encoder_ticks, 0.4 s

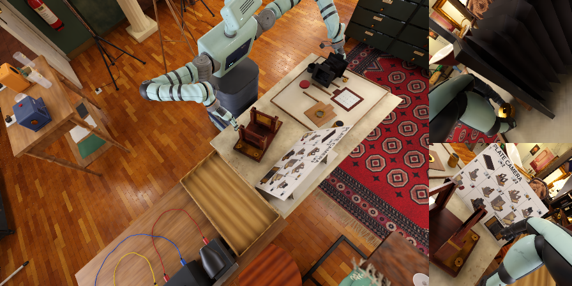R joints 111 120 -73 130 -103 75 -170, 458 -341 254, 0 0 -100, 99 17 0, 81, tips 13 -10 103, 18 89 104, 3 90 105. L joints 66 105 -75 106 92 -25 24, 525 451 22, 0 0 -100, -99 17 0, 11, tips 12 -24 105, 13 -59 105, 5 -37 63. Torso joints 107. Base. Camera 867 -563 1037, -43 12 -89, 63 75 -20
3312,3411,1219,3529,878,2897,112,81,13,-10,103,18,89,104,3,90,105,2797,3246,1192,3259,3094,1758,2320,11,12,-24,105,13,-59,105,5,-37,63,107,0,0,2048

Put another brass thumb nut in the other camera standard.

3312,3411,1219,3529,878,2897,112,81,13,-10,103,18,89,104,3,90,105,2797,3245,1192,3260,3089,1758,2324,0,14,-37,101,14,-44,102,5,-37,58,107,0,0,2048
